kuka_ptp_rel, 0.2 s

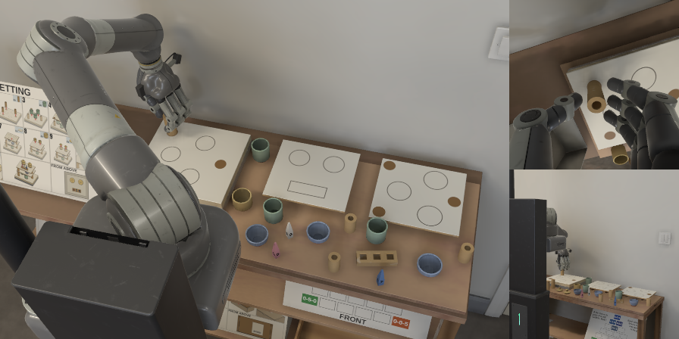R joints -52 78 -46 72 38 65 92, 645 277 125, -2 -5 -100, -38 -92 5, 40, tips 0 -31 175, 30 28 177, 0 32 178, -30 28 177. Torso joints 933. Camera -404 -336 1302, 60 21 -77, 25 -97 -7

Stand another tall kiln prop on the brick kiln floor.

PTP_REL {A1 -0.05, A2 -0.17, A3 -0.05, A4 0.09, A5 -0.11, A6 0.11, A7 -0.02}
GRIP(43.3)
SET_thumb({thumb_x 0.0, thumb_y -2.8, thumb_z 1.1})
SET_index({index_x 0.0, index_y 2.5, index_z 0.9})
SET_middle({middle_x 0.0, middle_y 1.0, middle_z 0.1})
SET_ring({ring_x 0.0, ring_y 2.5, ring_z 0.9})
